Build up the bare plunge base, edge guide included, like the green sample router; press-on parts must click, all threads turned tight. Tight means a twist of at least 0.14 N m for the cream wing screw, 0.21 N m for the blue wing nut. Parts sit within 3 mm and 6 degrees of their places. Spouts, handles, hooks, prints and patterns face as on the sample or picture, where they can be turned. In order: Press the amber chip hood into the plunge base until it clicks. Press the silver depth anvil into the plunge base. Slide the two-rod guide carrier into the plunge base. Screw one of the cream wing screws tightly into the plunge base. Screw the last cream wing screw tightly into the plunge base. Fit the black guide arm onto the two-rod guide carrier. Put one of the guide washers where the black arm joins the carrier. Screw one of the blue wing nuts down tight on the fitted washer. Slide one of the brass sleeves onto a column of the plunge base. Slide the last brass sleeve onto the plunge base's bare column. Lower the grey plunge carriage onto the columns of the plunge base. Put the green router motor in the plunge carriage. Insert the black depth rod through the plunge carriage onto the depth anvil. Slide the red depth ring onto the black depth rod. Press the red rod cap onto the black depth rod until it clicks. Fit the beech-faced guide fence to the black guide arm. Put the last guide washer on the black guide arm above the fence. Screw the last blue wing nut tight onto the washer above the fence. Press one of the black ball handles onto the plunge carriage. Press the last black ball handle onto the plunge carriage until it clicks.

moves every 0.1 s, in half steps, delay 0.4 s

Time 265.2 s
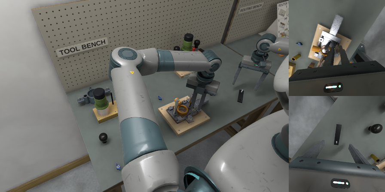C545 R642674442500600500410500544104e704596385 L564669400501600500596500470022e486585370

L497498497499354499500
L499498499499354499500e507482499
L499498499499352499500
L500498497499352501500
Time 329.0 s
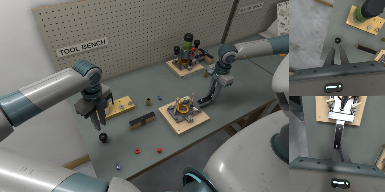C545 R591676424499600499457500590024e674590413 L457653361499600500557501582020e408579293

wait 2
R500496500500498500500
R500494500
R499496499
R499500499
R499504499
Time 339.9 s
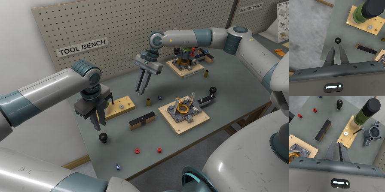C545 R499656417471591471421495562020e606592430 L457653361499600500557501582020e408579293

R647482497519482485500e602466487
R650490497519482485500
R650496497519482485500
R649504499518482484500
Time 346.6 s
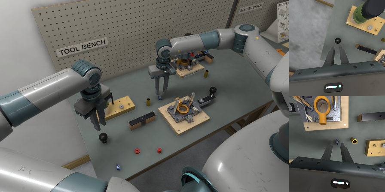C545 R524675431501600500404501473032e608595430 L457653361499600500557501582020e408579293

hold
hold
R504498499
hold
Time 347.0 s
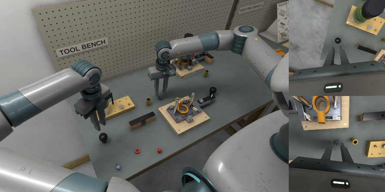C545 R523676431500600500404500472032e607596430 L457653361499600500557501582020e408579293

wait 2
R501512499501494501500
R501526499501488501500
R501540499500486500500e494518500
R503544500500488500500
R501540499
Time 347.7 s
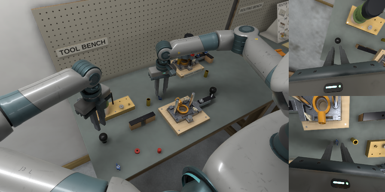C545 R524676431500600500404500471032e608596430 L457653361499600500557501582020e408579293

R500530500
R501520499
hold
hold
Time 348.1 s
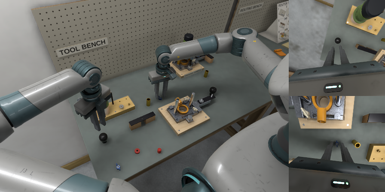C545 R524682431500600500406500465032e607598430 L457653361499600499557501582020e408580293

hold
hold
R501498499500500500468
hold
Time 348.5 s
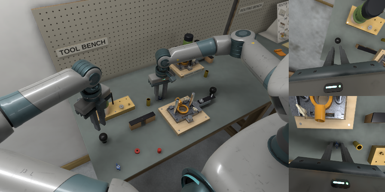C545 R524686431500600500407500464032e607600430 L457653361499600500557501582020e408580293

hold
hold
hold
hold
R504478499
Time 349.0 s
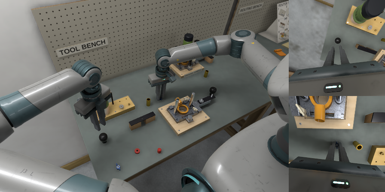C545 R524686431500600500407500464014e607600430 L457653361499600500557501582020e408580293

R506456497501498501500
R513422496501494501500
R523398492500490500500
R541380489500482500500
R560374482499474499500
R583382478499462499500
R599396471499454499500
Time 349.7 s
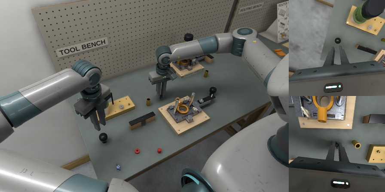C545 R524680431500600501407500463014e608597430 L457653361499600499557501582020e408580293

R619420466499444499500e610458486
R629444462499440499500
R639472461499436499500
R640498460499434499500
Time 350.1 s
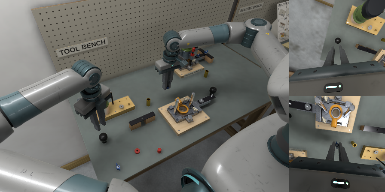C545 R534659428499600501414500449014e622585429 L457653361499600500557501582020e408580292

R634530463499436499500
R620558465499442499500
R594578472499456499500
R566584480499470499500
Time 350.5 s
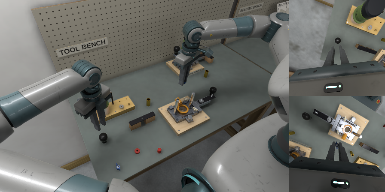C545 R555650423499600501436500423014e643582426 L457653361499600500557501582020e408580292

R537574487500482500500e530534488
R517558492
R506534495
hold
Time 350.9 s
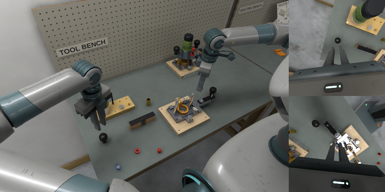C545 R573659418499600500462500407014e659590421 L457653361499600500557501582020e408580293

hold
R501500499
hold
hold
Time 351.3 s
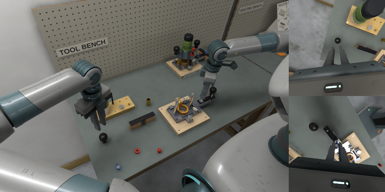C545 R576669417499600500468500405014e661593420 L457653362499600499557501582020e408580293

hold
hold
R499498499
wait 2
R500502497
R500506497500500497500
R500510497
R499512499
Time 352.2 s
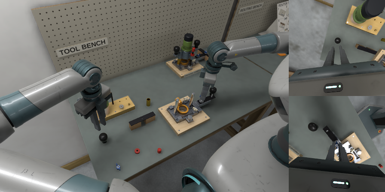C545 R576669417499600500468500405014e661593420 L457653361499600499557501582020e408580293

R501512499
R501512499
R501512499
R500514497
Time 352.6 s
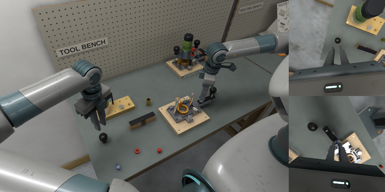C545 R576670417500600500468500405014e661594420 L457653361499600500557501582020e408580293

R501498499
hold
hold
hold
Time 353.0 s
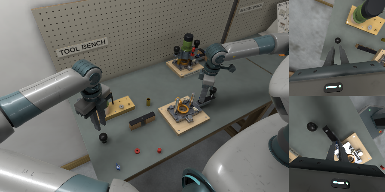C545 R576672417500600501468501405014e660594421 L457653361499600500557501582020e408580293

hold
R500500497
hold
R502496496
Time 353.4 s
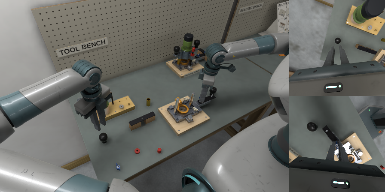C545 R576671417500600500468500405014e660595421 L457653362499600499557501582020e408580293

hold
R502498496
R503504497
R503508497
R503512497
R500512497
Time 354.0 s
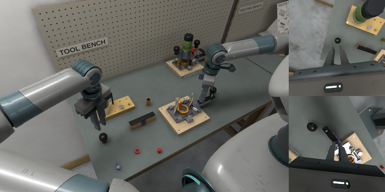C545 R576671417500600500468500405014e660595421 L457653362499600499557501582020e408580293

R500510497
hold
hold
R501502499500498500500
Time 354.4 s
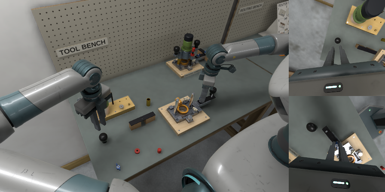C545 R576672416500600500468500405014e661595421 L457653361499600500557501582020e408580293

hold
hold
hold
R501502499500546500500
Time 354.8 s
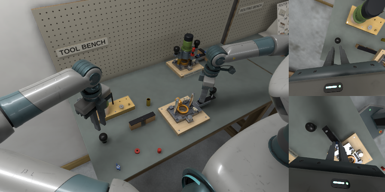C545 R576674416500600500468500405014e661596420 L457653361499600500557501582020e408580293

R501502499500592500500
R501502499500628500500e496504501
R501502499500642500500
R501502499500646500500
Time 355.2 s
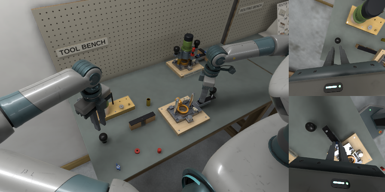C545 R576674416499600500464500407014e661596420 L457653361499600500557501582020e408580293

R501502499500648500500e496504501
R501502499500648500500
R501502499500648500500
R501502499501648499500e496506504
